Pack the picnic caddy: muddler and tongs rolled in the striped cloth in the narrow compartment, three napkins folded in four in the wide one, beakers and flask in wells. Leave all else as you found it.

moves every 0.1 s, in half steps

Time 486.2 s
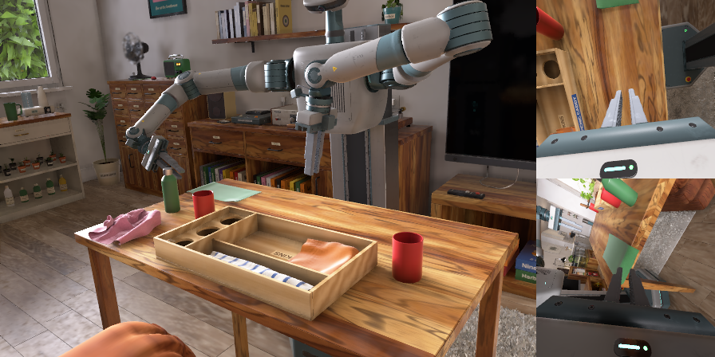C517 R416613639570543444453588509016e423535727 L527592547488599509564501577016e613509494

R513524497502512465500e477544447 L544502472501500502500e480478504
R513524500502512465500 L544502472501500502500
R513522500504510463500 L541502471501500502500
R513520500503508466500 L537502472
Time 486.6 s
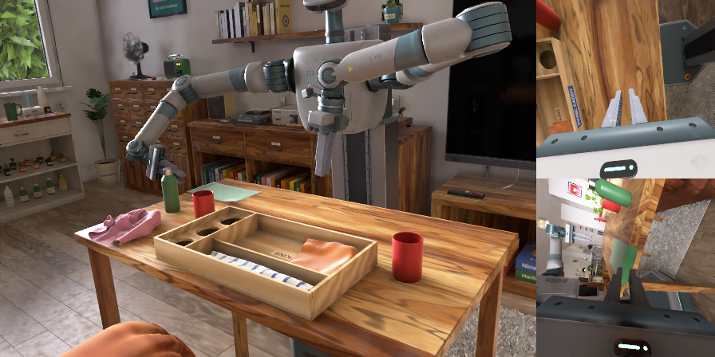C517 R417617639574529439473596512016e421540722 L533592543487599510564501577016e624511495

R512516498503506472500 L532502476501500502500
R509512498502504480500 L524502482
R507508499503502487500 L515502487
hold
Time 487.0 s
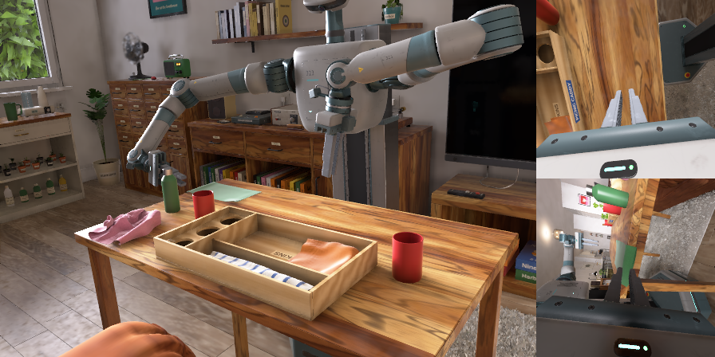C517 R417619638575520438484598513016e419543718 L537592540486598511564501577016e630512496

L503502495
R506502501
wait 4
R504500502 L501502494
hold
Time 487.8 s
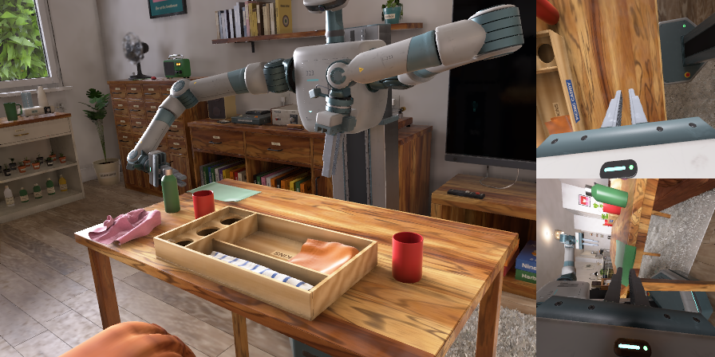C517 R417619638576520438484598513016e419543718 L537592540486598510564501577016e631512496

hold
hold
R507502499499500498534
R510504497
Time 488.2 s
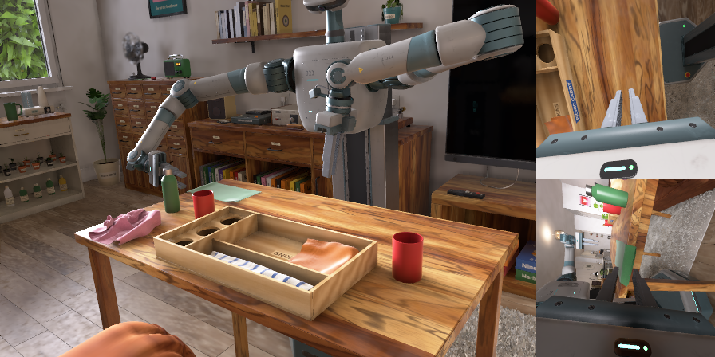C517 R417619639576520438485598513048e419543718 L537592540486598510564501577016e630512496

R519512492496500493500
R527518486494500489500
R533524480491500486500
R536526478489500486500
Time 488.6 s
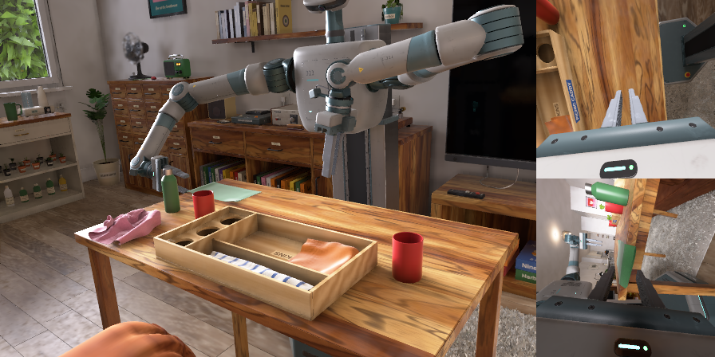C517 R421622636576513437490599509050e418546715 L537592540486598510564501577016e630512496

R539524475489500486500
R541520474491500489500
R541512471494500492500
R543506470
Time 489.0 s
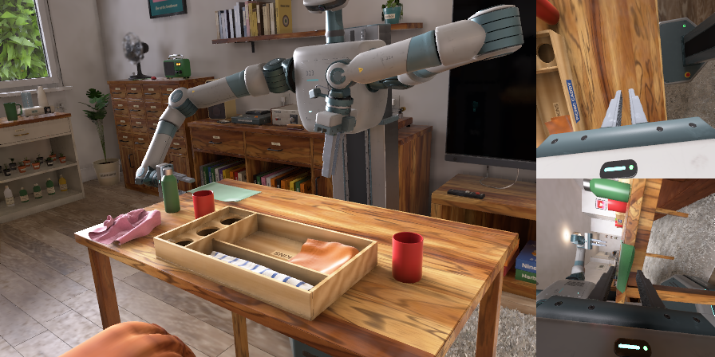C517 R427625632577505436496600503050e418552711 L537592540486598510564501577016e630512496

R541502468499502496500e496530470
R540502470e495522468
R532502476e497524474
R522500482500500500500e497526474
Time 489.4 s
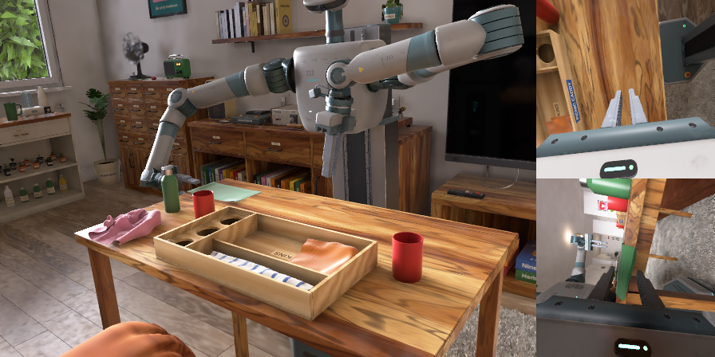C517 R432625628577503436498600502050e417552709 L537592540486598510564501577016e630512496

hold
hold
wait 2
R504496499
R503492500
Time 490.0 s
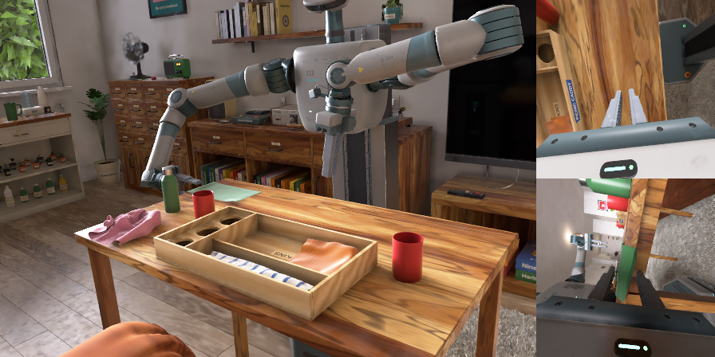C517 R433625627577503436497600502050e417552709 L537592540486598510564501577016e630512496

R501482502
R499476506
R496470508
R494468508
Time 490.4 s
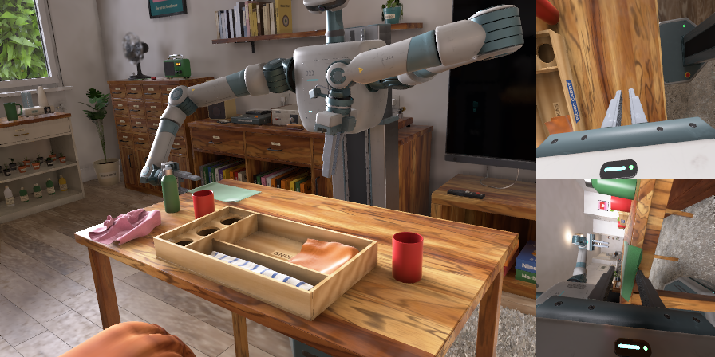C517 R432621628577504436497600502050e418550711 L537592540486598510564501577016e630512496

R495466507
R500468503501500502500
R506472498504500505500
R512478493505500506500
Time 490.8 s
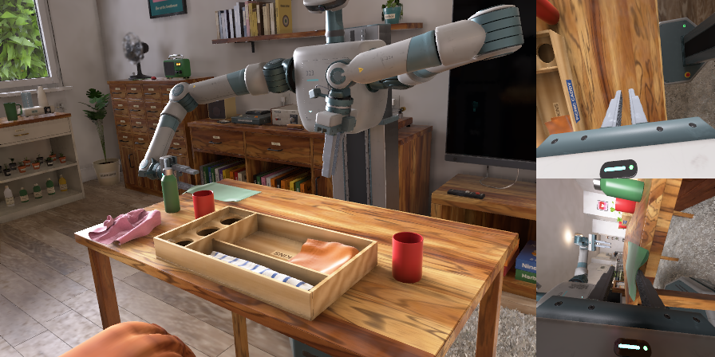C517 R431616628577505436496600503050e418547715 L537592540486598510564501577016e630512496

R515488490505500506500
R515494490
R512498493504500502500
R507500496
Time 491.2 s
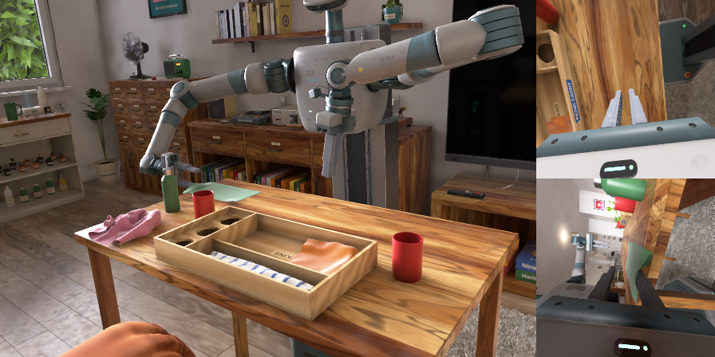C517 R433614627576508436494600505050e419545717 L537592540486598510564501577016e630512496

hold
hold
R504502499500500500460
R504504499500500500460
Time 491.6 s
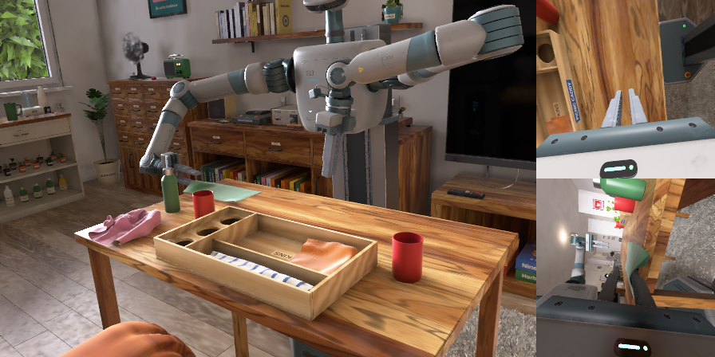C517 R433614627576509436494600506015e419545717 L537592540486598510564501577016e630512496

R504508499500498500470
R504510499
R504512499
R504514499
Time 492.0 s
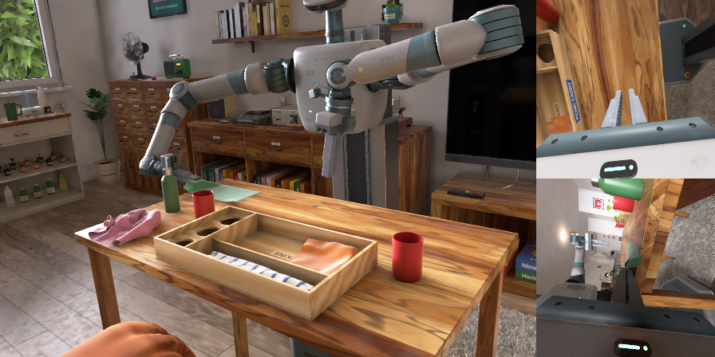C517 R433616627577508437493600505002e419546716 L537592540486598510564501577016e630512496

R504514499
R504512499
R504510499
hold
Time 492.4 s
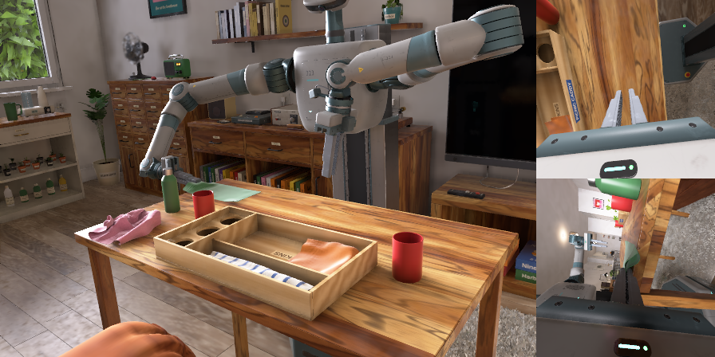C517 R433618627577508437494600505002e418547715 L537592540486598510564501577016e630512496

hold
hold
R504502499
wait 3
R506498498501500502500
R507492496504500505500
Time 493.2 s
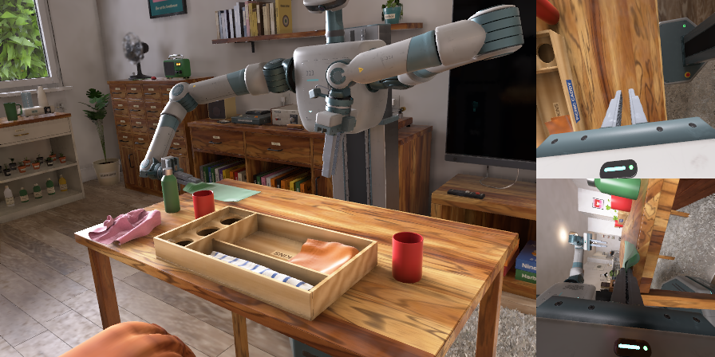C517 R433618627577509437493600505002e418547715 L537592540486598510564501577016e630512496

R511480494508500509500
R514466491511500514500
R518450488518500519500
R521440485522500523500
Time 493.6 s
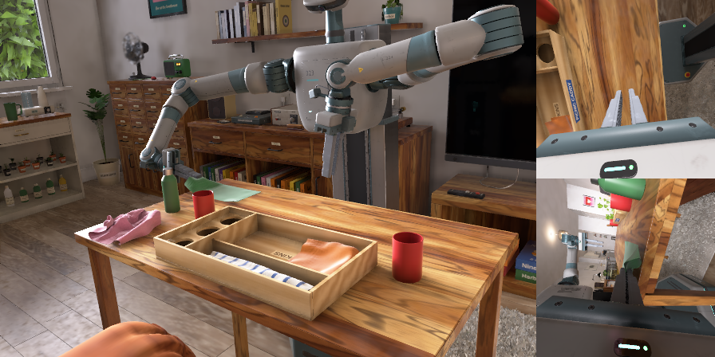C517 R434612626576519437485598512002e420542720 L537592540486598511564501577016e630512496

R524432482524500529500
R526428481524500529500
R529426476524500529500
R534424472526500528500
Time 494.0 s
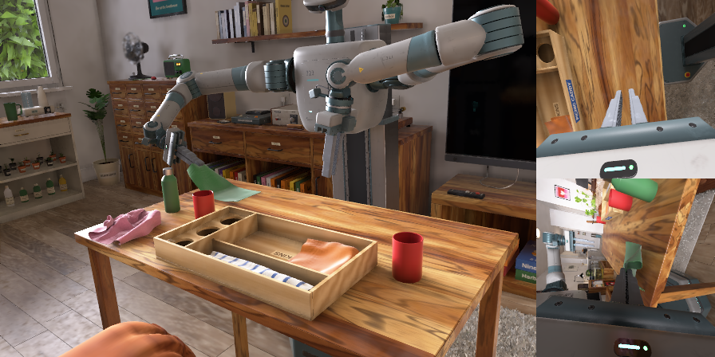C517 R438600622570540441469592525002e424536729 L537592540486598510564501577016e630512496

R540422464526500528500
R545420458526500528500
R548420455526500528500
R550418454524500529500e490470482 Le420468494
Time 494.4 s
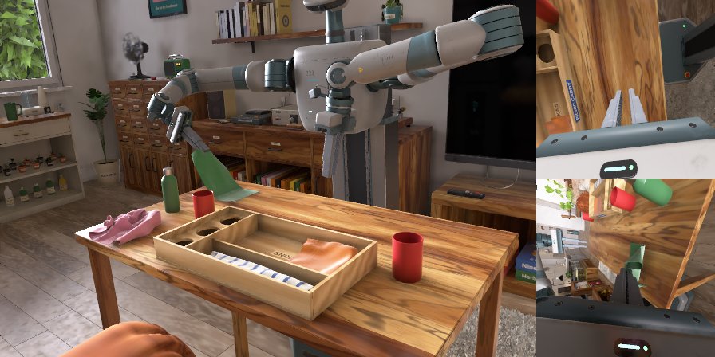C517 R445587616562558448455581537002e424532729 L537592540486599510564501577016e630512496

R550418451524500529500
R550416451524500529500
R552418450526500528500
R552420447524500527500
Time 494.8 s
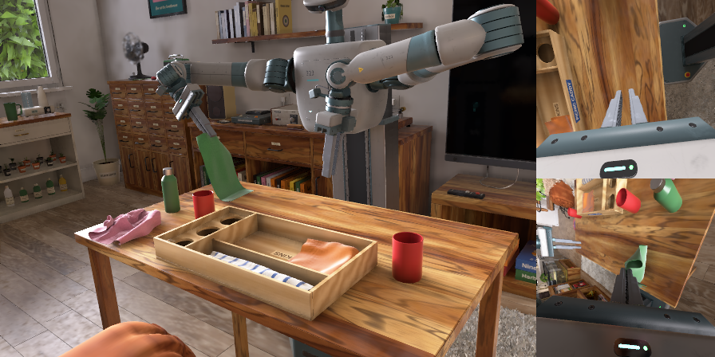C517 R452573608552574457443567547002e419522718 L537592540486599510564501577016e630512496

R554428440520500525500
R555432431516500523500
R557440425514502520500e494440433
R558444419512502518500e498440432
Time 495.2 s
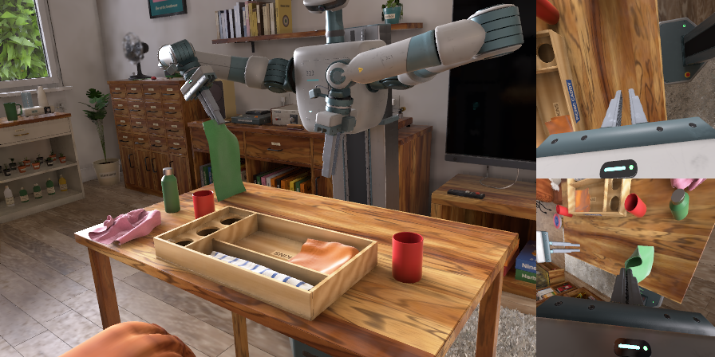C517 R461562598541584465435554553002e415508699 L537592540486599510564501577016e630512496

R561448416510502515500e505442434
R559450415510500515500
R561450414507500515500
R560450412507500515500 L502500496
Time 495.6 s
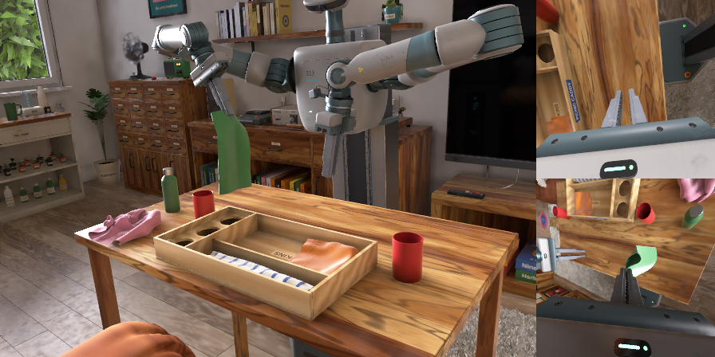C517 R470553584534589470431545556002e418492677 L537592540486599510564501577016e630512496

R560452412507500515500
R557454412509500514500
R553458410507502512500e526464450
R546466408503502510500
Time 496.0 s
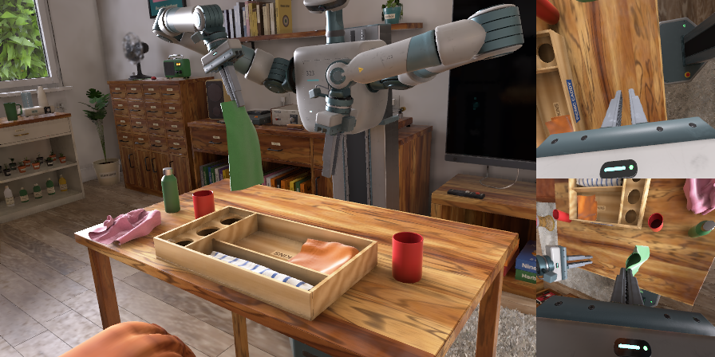C517 R479546570527593475428537559002e426480656 L537592540486599510564501577016e630512496

R538476404501502507500
R531484402499500506500
R524492397498500504500
R521496397495500504500
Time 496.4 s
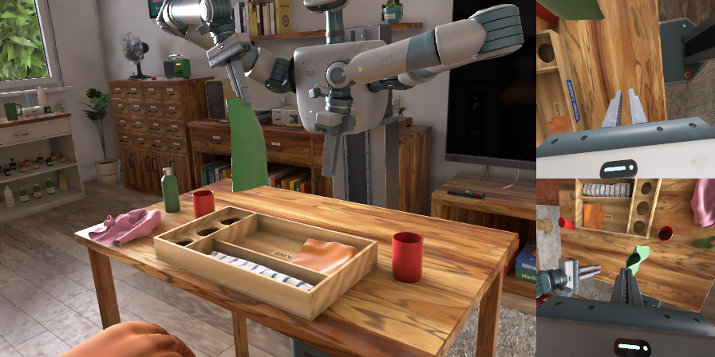C517 R484543554524594475427534559002e434476640 L537592540486599510564501577016e630512496

R520498395
R520496395495500504500
R519496397
R517496398495500504500
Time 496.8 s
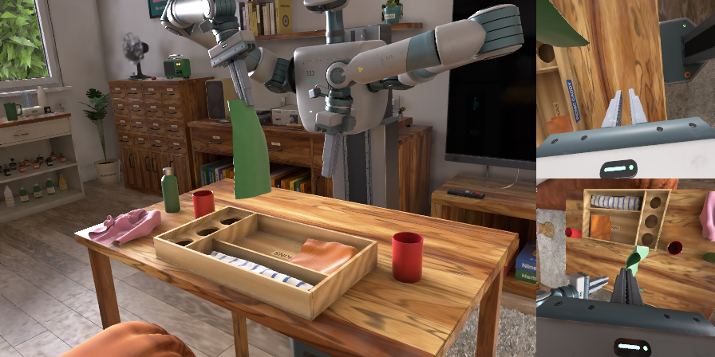C517 R487543537522594474426534558002e440477625 L537592540486599510564501577016e630512496

R512498402
R506500407
R497502414e491522492
R489502421497500503500e486522496
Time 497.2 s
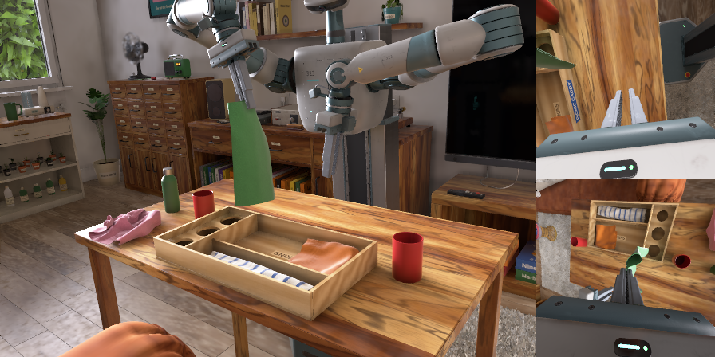C517 R487543522522594473426534558002e447480614 L537592540486599510564501577016e630512496

R483504426
R481504427
R479504427
R480506428498502501500
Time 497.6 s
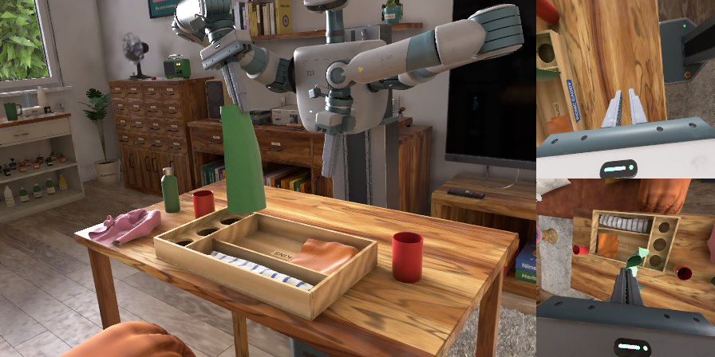C517 R484543510521594472426534557002e452483606 L537592540486599510564501577016e630512496

R482504434
R485504445497500503500
R488502460
R494502474
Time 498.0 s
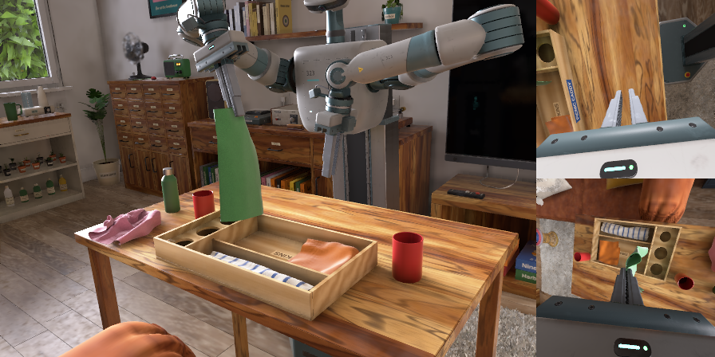C517 R481544502521593471425534557002e457487599 L537592540486598510564501577016e630512496

hold
R499502493
hold
hold
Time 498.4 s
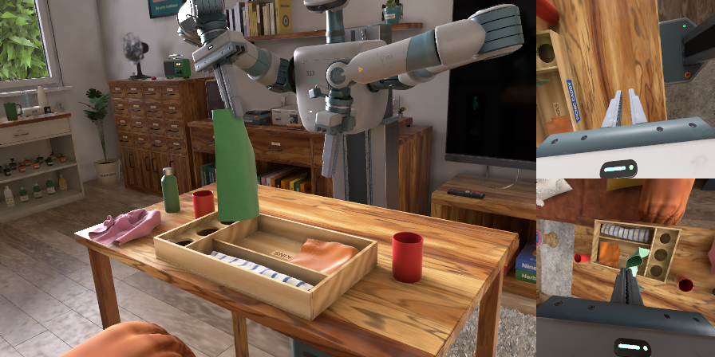C517 R481544501520593470425534557002e458488598 L537592540486598510564501577016e630512496

hold
hold
hold
hold
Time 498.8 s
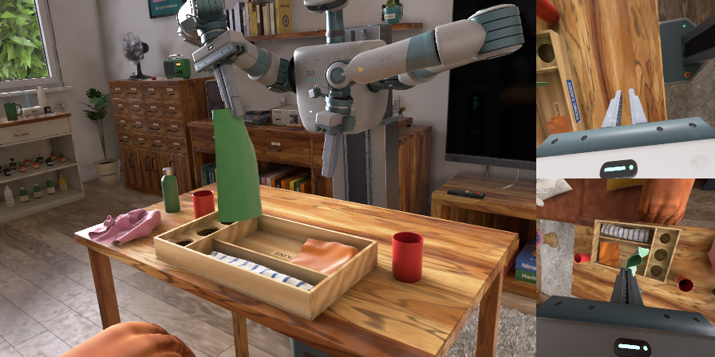C517 R481544501520593470425534557002e458488598 L537592540486598511564501577016e630512496

hold
hold
hold
hold
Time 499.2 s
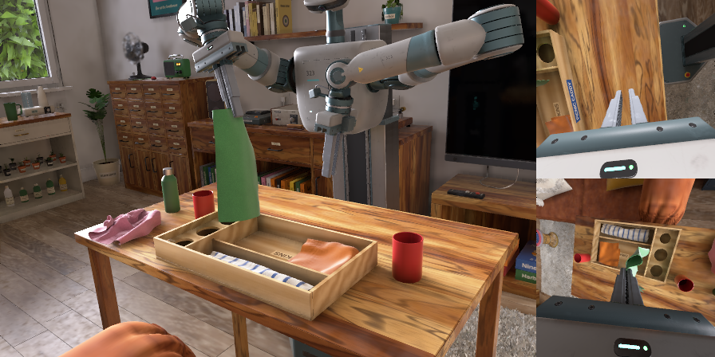C517 R481544501520593470425534557002e458488598 L537592540486598511564501577016e630512496

hold
hold
hold
hold
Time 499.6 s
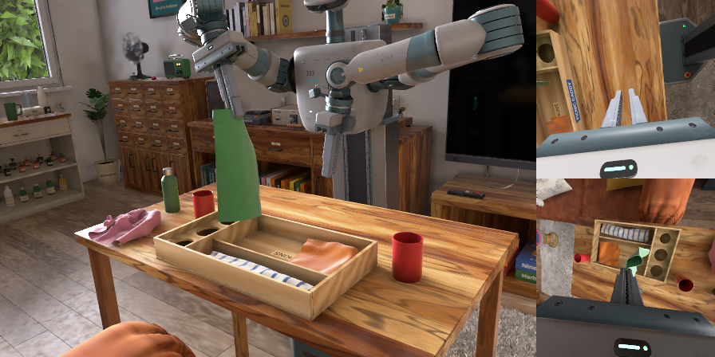C517 R481544501520593470425534557002e458488598 L537592540486598511564501577016e630512496

hold
hold
R502502496
R503506495501502502500
R505512493
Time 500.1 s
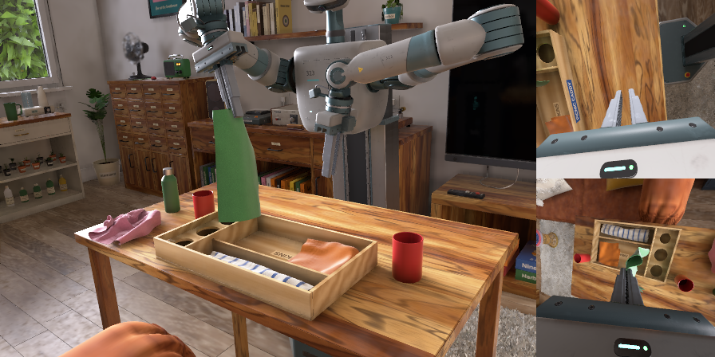C517 R481544501520593471425534557002e458488598 L537592540486598511564501577016e630512496

R508518491504502502500
R511526488504500502500
R513532484504500502500
R513538484504500502500
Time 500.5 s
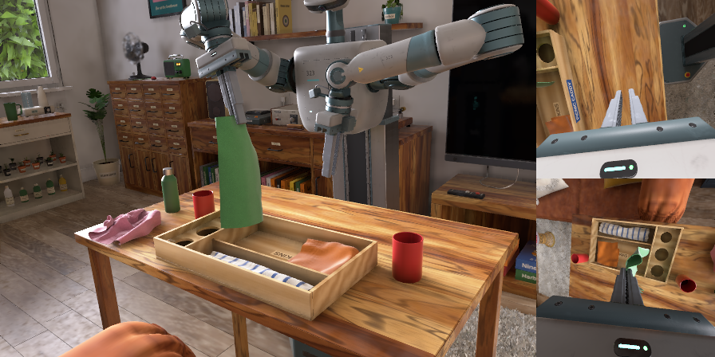C517 R482548499519594472425532558002e460490596 L537592540486598511564501577016e630512496

R513540484
R513542487
R513542487501500502500
R513540487
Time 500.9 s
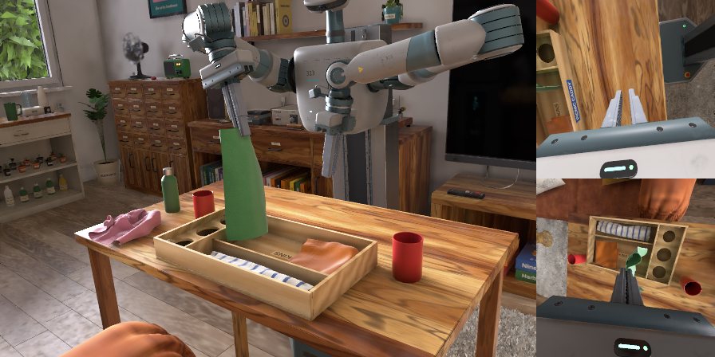C517 R484555498519595473425531559002e461493593 L537592540486598511564501577016e630512496

R516542484
R519542482502500499500
R523544478
R528544474500500497500
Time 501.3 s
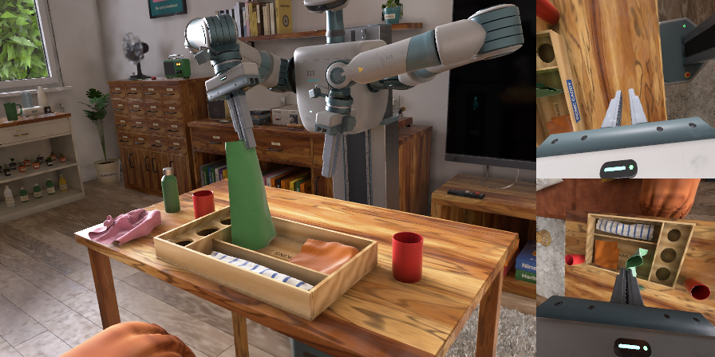C517 R487562495519595474425531559002e463497590 L537592540486598510564501577016e630512496

R530544473
R533546470500500497500
R534546469497500497500
R536548465497500497500
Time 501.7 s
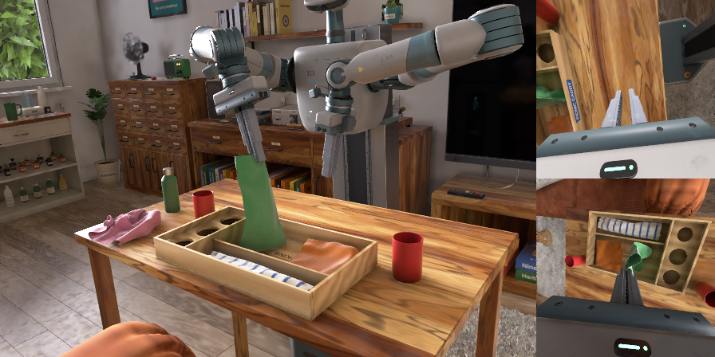C517 R493569491521594474426533559002e466503586 L537592540486598510564501577016e630512496

R539548463496500495500
R541548461
R542550460496500495500
R542550460
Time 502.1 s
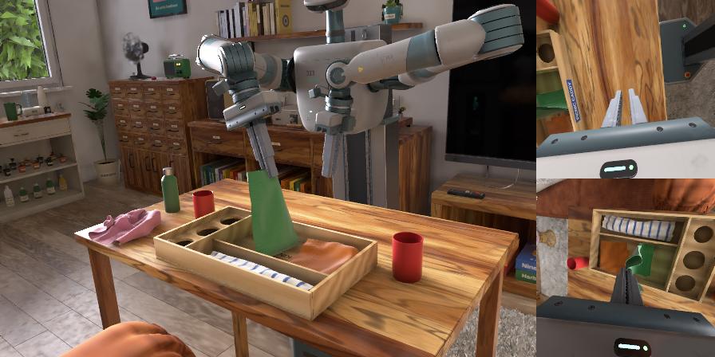C517 R499577485524593472427536558002e471509582 L537592540486598510564501577016e630512496

R543550462496500495500
R541548461495500497500
R541548461495500497500
R535544464495500497500
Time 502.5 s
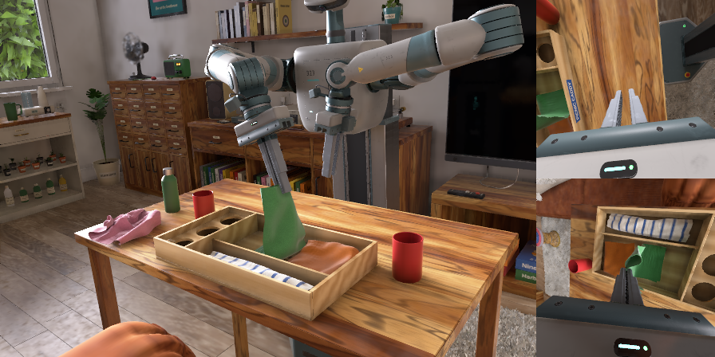C517 R506584480526592470427539557002e476516578 L537592540486599510564501577016e630512496

R532538466
R521528475
R514518483499500498500
R505510488
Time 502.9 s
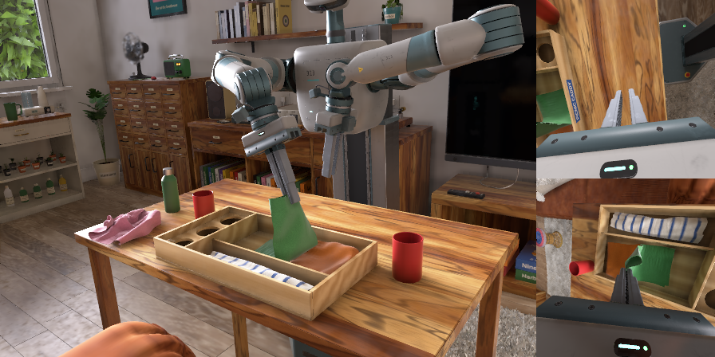C517 R509588476527591469428541556002e481521575 L537592540486598511564501577016e630512496

hold
R502504493
hold
hold
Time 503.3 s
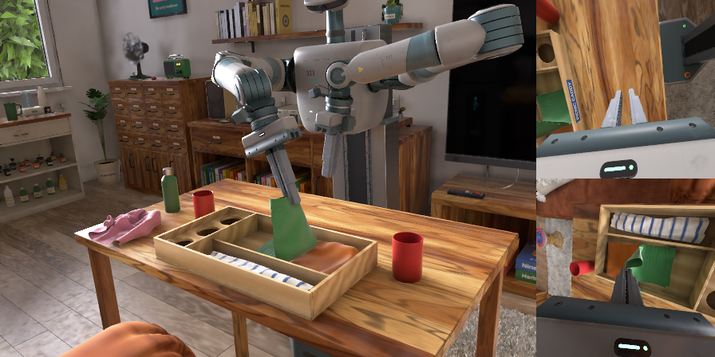C517 R510589476527591468428541556002e481521575 L537592540486598511564501577016e630512496

hold
hold
hold
hold
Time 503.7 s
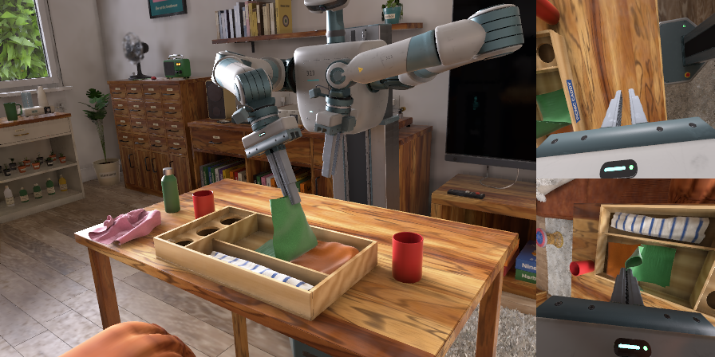C517 R510589476527591468428541556002e481521575 L537592540486598511564501577016e630512496

hold
hold
hold
hold
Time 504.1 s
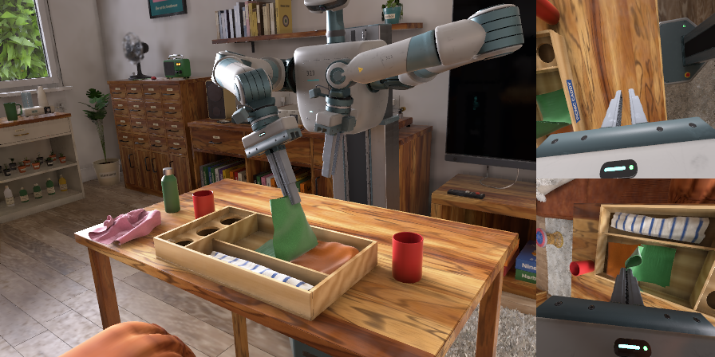C517 R510589476527591468428541556002e481521575 L537592540486598511564501577016e630512496

R499504496
R496508495
R492514496502500499500
R489520499
R483526501502500496500
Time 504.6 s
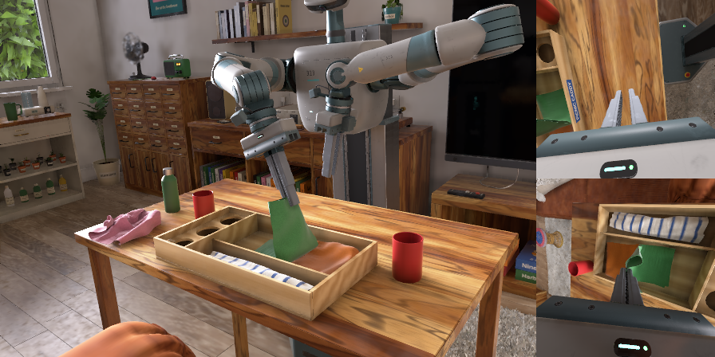C517 R509590477528591469428541556002e480522576 L537592540486598511564501577016e630512496

R480530504501500494500
R475530508501500492500
R475530510500498490500
R473528514498498488500
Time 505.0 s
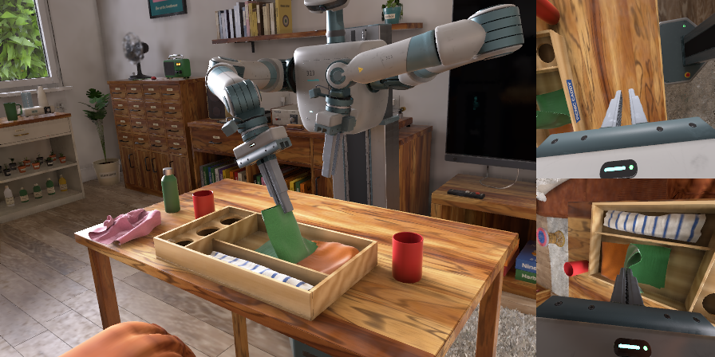C517 R505594478531590469430544556002e475525577 L537592540486598511564501577016e630512496

R474526516498498488500
R474526516498500488500
R477528516498500488500
R479532515495500488500
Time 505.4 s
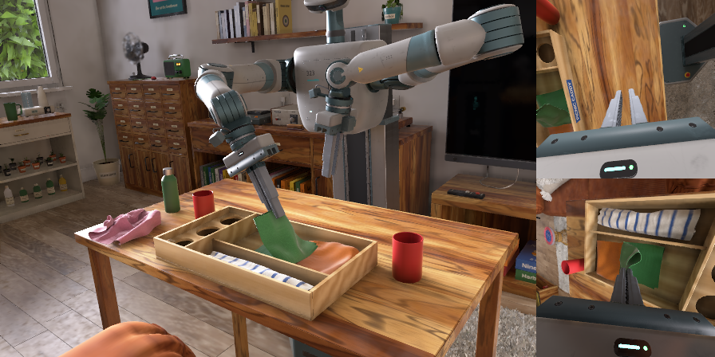C517 R501598482538587468433549555002e467529581 L537592540486598511564501577016e630512496

R477532513494500489500
R480534514493500488500e405522560
R482534512491500489500e411524558
R484538508492500491500e421526555
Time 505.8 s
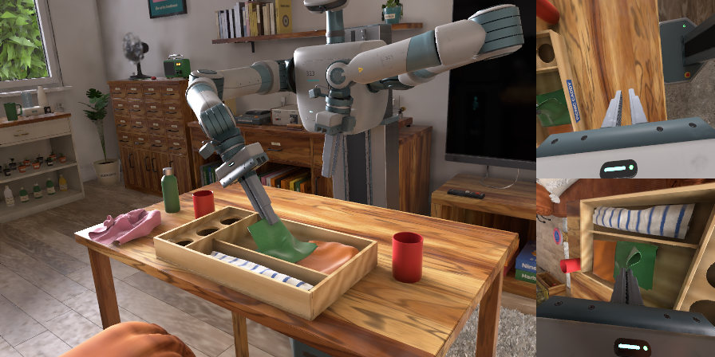C517 R497603484543583464436556553002e459533586 L537592540486598511564501577016e630512496

R488540507494500492500e428534551
R491544505495500494500e437540547
R495544504496500495500
R497540503497500497500
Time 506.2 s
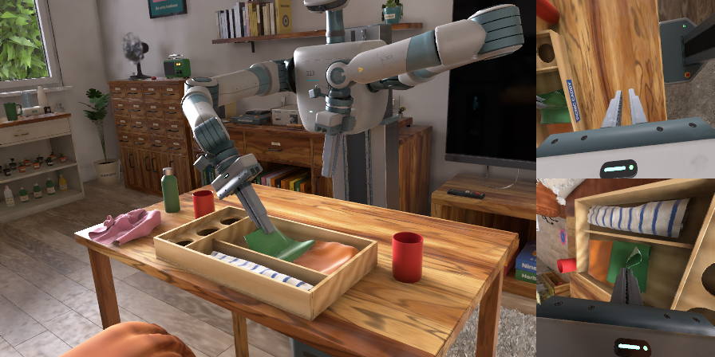C517 R495610485546580462438560551002e455539588 L537592540486598511564501577016e630512496

R498534501497500497500
R500524500
R500518500
hold
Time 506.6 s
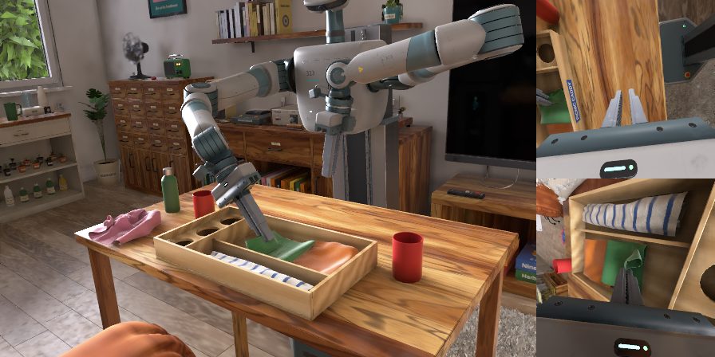C517 R495614486547579461439562550002e454542589 L537592540486598511564501577016e630512496

hold
hold
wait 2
R502504496
R502506496
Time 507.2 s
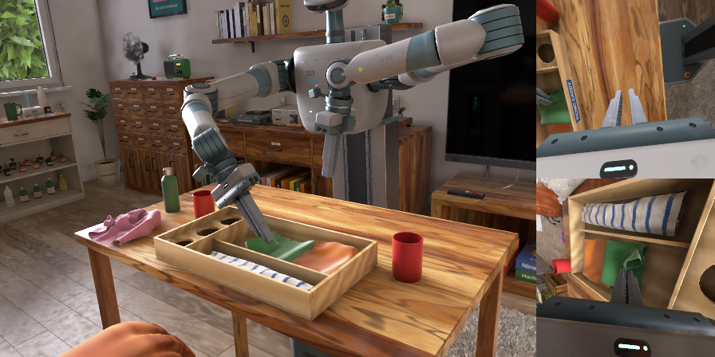C517 R494614486547579461439562550002e454542589 L537592540486598511564501577016e630512496

R502506496
hold
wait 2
R502504499500500500514
hold
